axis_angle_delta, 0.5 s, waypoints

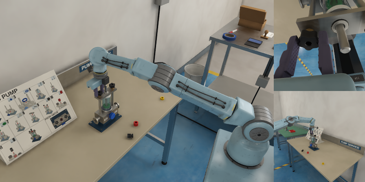R 771 0 1012, -1 1 -100, -18 -98 0, 32. Base. Camera 219 840 1752, 32 -74 -59, -90 -43 5

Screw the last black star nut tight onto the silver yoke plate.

position: -1.2 1.0 0.0; rotation: -0.01 0.01 -1.00 60.2; gripper: 2.6
base: 0.0 0.0 0.0
